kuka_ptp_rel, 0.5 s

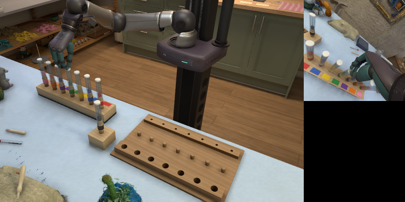R joints 69 97 117 91 -104 80 8, 592 -192 194, 2 0 -100, 99 16 2, 1, tips 15 38 124, 23 55 125, 6 54 123, -10 40 66, -22 39 59. Torso joints 765. Base. Camera 1062 639 666, -63 -52 -58, -64 77 1

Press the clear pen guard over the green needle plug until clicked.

PTP_REL {A1 -1.09, A2 -2.35, A3 2.44, A4 -0.72, A5 1.47, A6 2.50, A7 0.75}
GRIP(3.2)
SET_thumb({thumb_x 1.1, thumb_y 0.4, thumb_z -0.1})
SET_middle({middle_x -0.4, middle_y 1.9, middle_z 0.9})
